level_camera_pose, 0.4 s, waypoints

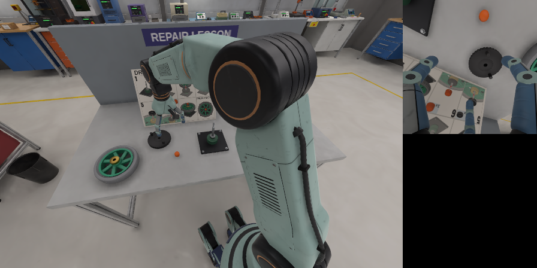R -158 432 454, -7 99 11, -98 -5 -17, 129, tips 0 -73 147, 63 36 147, -63 36 147. Base. Camera 556, 0 75 66, 100 0 0
R461608364493599511402495483129t500500500i500500500m500500500 B500500500

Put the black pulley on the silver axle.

R445619362500600500401500483129t500499500i501500500
